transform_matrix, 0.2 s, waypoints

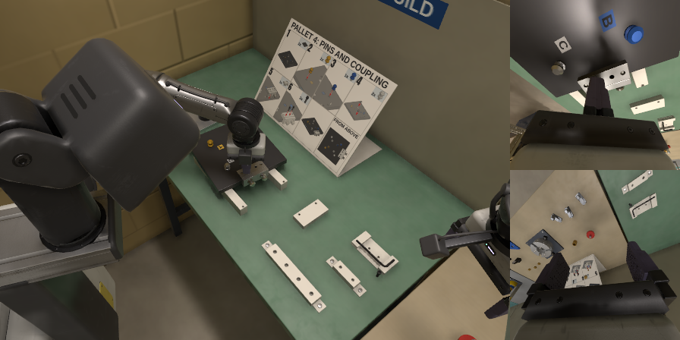R 624 -55 346, 0 0 -100, 0 100 0, 94. L 411 452 80, 0 0 -100, 94 -33 0, 0. Base. Camera 258 -191 847, 17 62 -77, 96 -27 0
right matrix: -1.000 0.001 0.000 0.624 0.001 1.000 0.000 -0.055 0.000 0.000 -1.000 0.346; gripper: 0.094
left matrix: 0.328 0.945 -0.004 0.411 0.945 -0.328 0.000 0.452 -0.001 -0.003 -1.000 0.080; gripper: 0.000
base: 0.000 0.000 0.000

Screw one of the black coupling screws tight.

right matrix: -1.000 0.001 0.000 0.624 0.001 1.000 0.000 -0.055 0.000 0.000 -1.000 0.345
left matrix: -0.171 0.985 -0.003 0.411 0.985 0.171 -0.001 0.452 -0.001 -0.003 -1.000 0.079
